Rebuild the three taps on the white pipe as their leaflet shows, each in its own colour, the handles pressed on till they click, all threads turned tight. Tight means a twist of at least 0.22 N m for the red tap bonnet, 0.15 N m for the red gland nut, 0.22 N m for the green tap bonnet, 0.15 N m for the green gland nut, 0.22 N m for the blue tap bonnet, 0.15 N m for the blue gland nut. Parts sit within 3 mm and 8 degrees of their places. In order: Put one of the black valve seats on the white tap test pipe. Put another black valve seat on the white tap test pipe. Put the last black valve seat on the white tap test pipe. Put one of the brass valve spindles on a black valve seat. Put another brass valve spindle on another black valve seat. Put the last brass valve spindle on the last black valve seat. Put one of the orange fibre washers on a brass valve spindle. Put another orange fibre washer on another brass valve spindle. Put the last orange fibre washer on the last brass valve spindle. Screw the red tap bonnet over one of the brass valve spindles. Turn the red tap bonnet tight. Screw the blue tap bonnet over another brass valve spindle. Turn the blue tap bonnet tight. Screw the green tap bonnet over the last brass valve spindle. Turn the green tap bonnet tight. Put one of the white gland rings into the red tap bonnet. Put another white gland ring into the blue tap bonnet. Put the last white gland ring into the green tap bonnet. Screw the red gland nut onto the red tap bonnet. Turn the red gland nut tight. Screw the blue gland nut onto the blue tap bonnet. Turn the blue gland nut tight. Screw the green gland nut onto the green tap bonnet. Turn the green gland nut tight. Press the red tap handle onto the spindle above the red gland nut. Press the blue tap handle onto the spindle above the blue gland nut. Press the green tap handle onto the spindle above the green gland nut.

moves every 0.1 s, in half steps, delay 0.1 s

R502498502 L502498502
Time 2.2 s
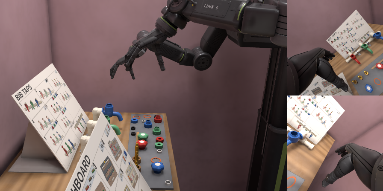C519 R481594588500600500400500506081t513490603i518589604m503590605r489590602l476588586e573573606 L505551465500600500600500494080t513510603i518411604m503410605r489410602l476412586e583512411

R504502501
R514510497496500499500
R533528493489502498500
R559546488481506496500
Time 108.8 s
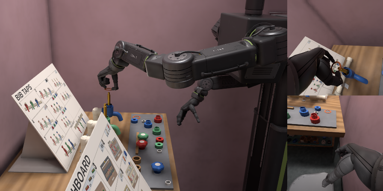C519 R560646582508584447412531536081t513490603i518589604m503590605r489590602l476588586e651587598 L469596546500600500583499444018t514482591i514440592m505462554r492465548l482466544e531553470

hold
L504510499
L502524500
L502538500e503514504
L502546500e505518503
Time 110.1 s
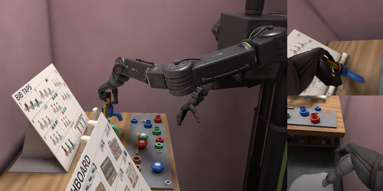C519 R560646582508584447412531536081t513490603i518589604m503590605r489590602l476588586e651587598 L469611546500600499583499444019t512483591i514440591m505462554r492464548l482465543e532560472

hold
hold
L504500499
hold
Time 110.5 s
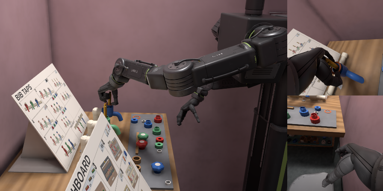C519 R560646582508584447412531536081t513490603i518589604m503590605r489590602l476588586e651587598 L469612546500600499583499444019t512483591i514440591m505462554r492464548l482465543e532561473

L504500497
hold
L501500496
hold
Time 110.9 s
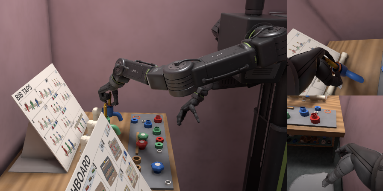C519 R560646582508584447412531536081t513490603i518589604m503590605r489590602l476588586e651587598 L469612546500600499583499444019t512483591i514440591m505462554r492464548l482465543e532561472

L500500498
hold
L500500500
L500502500
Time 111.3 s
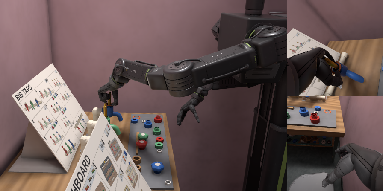C519 R560647582508584447412531536081t513490603i518589604m503590605r489590602l476588586e651587598 L469613546500600499583499444019t513483591i514440591m505462554r492464548l482465543e532561472

L502506500
L504508499t501496499i501504499
L504508499t500499500i500501500
L502504500502502500500t500501500i500499500
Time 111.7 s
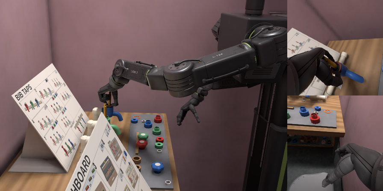C519 R560646582508584447412531536081t513490603i518589604m503590605r489590602l476588586e651587598 L469614546500600499583499444019t513483591i514440591m505462554r492464548l482465543e533561473

L502500500t499502500
Lt499503500i499497500
Lt499503500i499497500
Lt500505500i499494500m500500501r500501501l500500501
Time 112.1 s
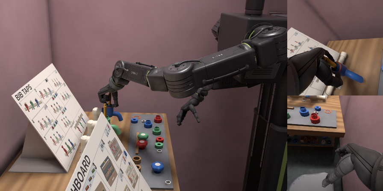C519 R560646582508584447412531536081t513490603i518589604m503590605r489590602l476588586e651587598 L469614546500600500582500443021t512485591i514439591m505462554r492464548l482465543e533562473

Lm500501504r500502503l500502502
L502496500m500500505r500502503l500501502
L502486500i500498500m500500505r500501505l501502503
L502470500m500500505r500500504
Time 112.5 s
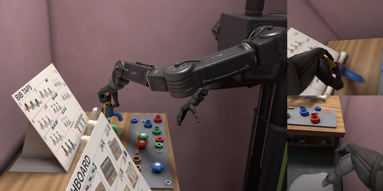C519 R560646582508584447412531536081t513490603i518589604m503590605r489590602l476588586e651587598 L469614546501600500582500443028t512489591i513433591m505463557r492466550l482466545e533562473

L502446500t500500499l501501503
L502426500500498500500r500500502
L502420500m500500501
L502422500l500500501e490458492
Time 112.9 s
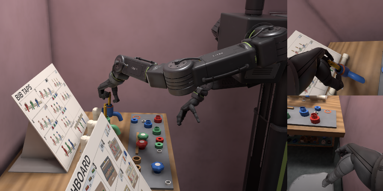C519 R560647582508584447412531536081t513490603i518589604m503590605r489590602l476588586e651587598 L469607546500600500582500443029t513489591i513432591m505463562r492466554l482468548e532559471

L504440499l500500501
L502454500
hold
L502486500
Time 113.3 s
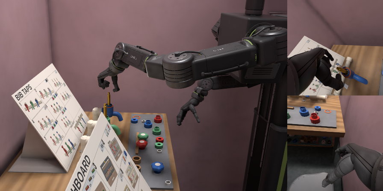C519 R560646582508584447412531536081t513490603i518589604m503590605r489590602l476588586e651587598 L469597546500600500583500444029t513489590i513432591m505463562r492466555l482468549e531553470

hold
hold
hold
L512502508t500501500i499499500
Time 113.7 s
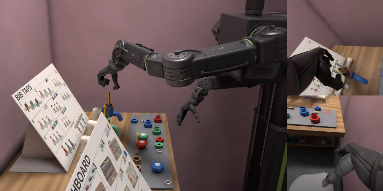C519 R560646582508584447412531536081t513490603i518589604m503590605r489590602l476588586e651587598 L469595546501600500583500444029t513489590i513432591m505463562r492466555l482468550e530552470

L524510520
L542526538i500499500
L560542553
L573558567
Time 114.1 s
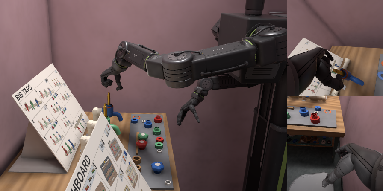C519 R560646582508584447412531536081t513490603i518589604m503590605r489590602l476588586e651587598 L473598550500600500583500444030t513490591i513431591m505463562r492466555l482468550e531553471

L578568572
L578576572
L577582570
L572588565e516548548
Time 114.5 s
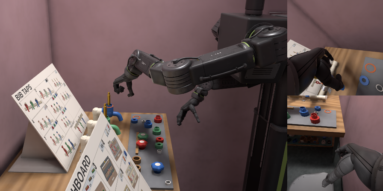C519 R560646582508584447412531536081t513490603i518589604m503590605r489590602l476588586e651587598 L485609561501600500583499444030t513490591i513431591m505463562r492466555l482468550e532560477

L565590558
L552584547
L542576535
L529558525
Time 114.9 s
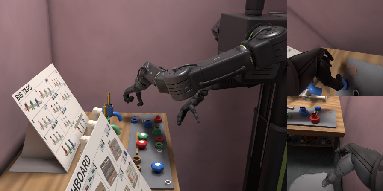C519 R560647582508584447412531536081t513490603i518589604m503590605r489590602l476588586e651587598 L495623571501600500583499444030t513490591i513431591m505463562r492466555l482468550e535568485

L519542515
L511524506
hold
hold
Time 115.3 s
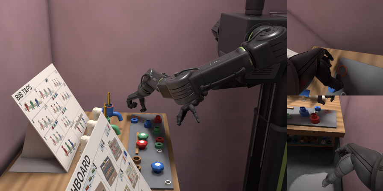C519 R560647582508584447412531536081t513490603i518589604m503590605r489590602l476588586e651587598 L498630573501600500583499444030t513490591i513431591m505463562r492466555l482468550e537573488

hold
L502498500
hold
L502504500
L502516498
L502528498e515526505
L502538498e522532508
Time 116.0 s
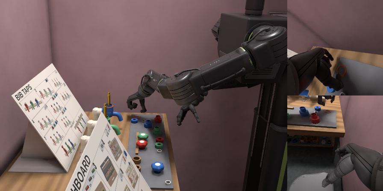C519 R560647582508584447412531536081t513490603i518589604m503590605r489590602l476588586e651587598 L498631573501600500583500444030t513490591i513431591m505463562r492466555l482468550e538574488

L502536498e520530508
L502528500500500502500
L502520500
L502516498
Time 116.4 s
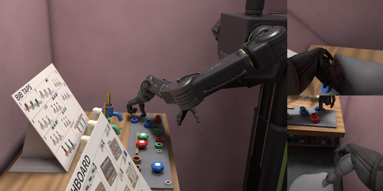C519 R560647582508584447412531536081t513490603i518589604m503590605r489590602l476588586e651587598 L497637573501600500583500444030t513490591i513431591m505463562r492466555l482468550e540578490

L502510498
hold
Lt500498500i500503500
Lt501495500i500505500
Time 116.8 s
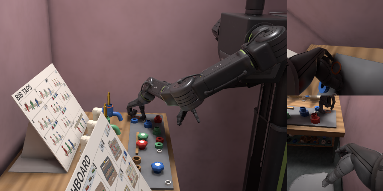C519 R560646582508584447412531536081t513490603i518589604m503590605r489590602l476588586e651587598 L498639573500600500583500444030t512490591i513431591m505463562r492466555l482468550e541579490

hold
Lt501495500i500505501
Lt501495500i500505501
hold
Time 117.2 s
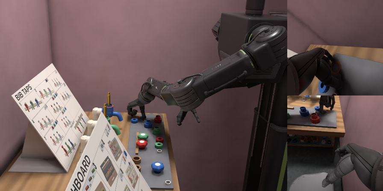C519 R560646582508584447412531536081t513490603i518589604m503590605r489590602l476588586e651587598 L498639573500600500583500444025t513487591i513435591m505463562r492466555l482468550e541579490

Li501505500
L504504497t500499500
Lt500499500i500505500
Lt500504500i501505501
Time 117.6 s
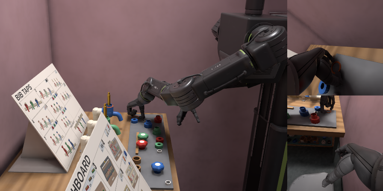C519 R560647582508584447412531536081t513490603i518589604m503590605r489590602l476588586e651587598 L497639574500600500583500444019t513483590i514439591m505463562r492466555l482468550e541579490

Lt500501500i500501500
Lt500497499i500503499m500500499r500500499l500499499
L504502497t500494499i500503499m500500497r500500497l500500498
L504496497
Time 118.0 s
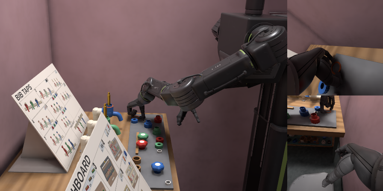C519 R560647582508584447412531536081t513490603i518589604m503590605r489590602l476588586e651587598 L497639574500600500583500444020t513485590i514441591m505463562r492466555l482468550e541579490

L502490498i501505499m500500497l501500498
L502484498m500500497r500500498l501499498
L500478498r500500498
L502476498
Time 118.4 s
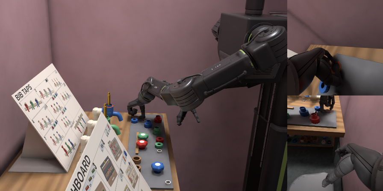C519 R560647582508584446412531536081t513490603i518589604m503590605r489590602l476588586e651587598 L498638573500600500583500444018t513483591i514440591m505463558r492466552l483467547e541579490

L502476500m500500497r500500498l500500498
L502478500
L502480500
Lm500499498r499499499l500499499
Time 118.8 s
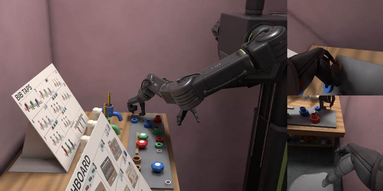C519 R560646582508584447412531536081t513490603i518589604m503590605r489590602l476588586e651587598 L498635573500600500583500444018t513483591i514440591m505463555r492466550l483466545e540578489

hold
hold
hold
L501492484500498500500t501496499r500499499
